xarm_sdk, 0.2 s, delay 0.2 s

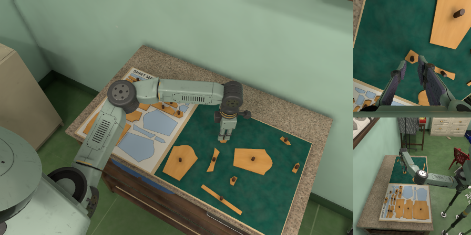R 769 -218 64, 0 0 -100, -79 -61 0, 28. Base. Camera 209 -412 1042, 44 33 -84, 59 -81 -2
arm.set_servo_cartesian([768.5, -217.8, 63.8, 179.9, -0.1, -52.5])
arm.set_gripper_position(197)
base.move(0.0, 0.0, 0.0)

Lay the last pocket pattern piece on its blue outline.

arm.set_servo_cartesian([768.3, -216.7, 53.4, 179.9, -0.2, -52.4])
base.move(-0.2, 0.0, 0.0)
